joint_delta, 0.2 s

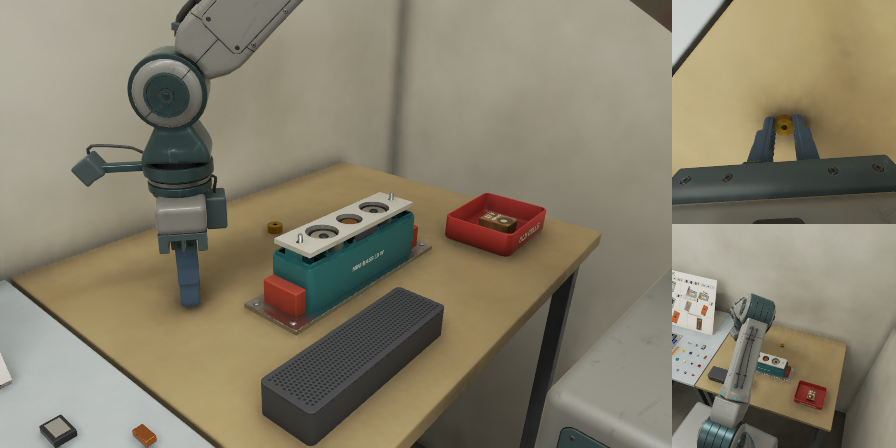R joints -4 53 33 93 -38 45 -5, 562 246 815, 1 0 -100, 85 -52 1, 20. Torso joints 513. Camera 70 514 1138, 64 -65 -41, -70 -71 2

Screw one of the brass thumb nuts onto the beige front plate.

R519479526506501524494492
